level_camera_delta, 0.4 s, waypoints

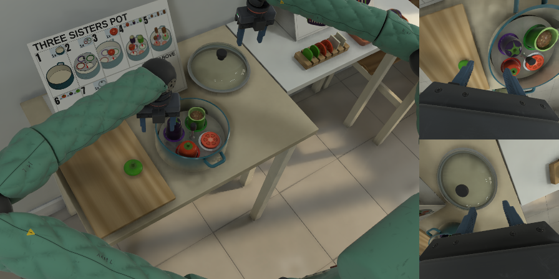R 226 955 1019, 0 100 0, 95 0 30, 58. L -42 990 688, 0 100 1, 99 0 12, 66. Base. Camera 1917, 9 83 55, 99 -10 0

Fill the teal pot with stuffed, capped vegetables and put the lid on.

R500500500 L448524441499501501500 B500500500
